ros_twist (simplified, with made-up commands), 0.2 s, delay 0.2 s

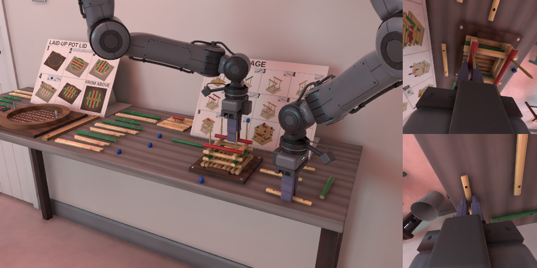R 192 -231 14, 0 0 -100, 99 -12 0, 12. L 327 -23 81, 0 0 -100, -100 -1 0, 12. Base. Camera -629 -400 501, 83 42 -38, 46 -89 1

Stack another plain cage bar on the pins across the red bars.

right_twist: {linear: {x: 0.000, y: 0.000, z: 0.000}, angular: {x: 0.00, y: 0.00, z: 0.00}}
right_gripper: {position: 0.000}
left_twist: {linear: {x: 0.000, y: 0.000, z: 0.000}, angular: {x: 0.00, y: 0.00, z: 0.00}}
left_gripper: {position: 0.024}
cmd_vel: {linear: {x: 0.000, y: 0.000}, angular: {z: 0.00}}
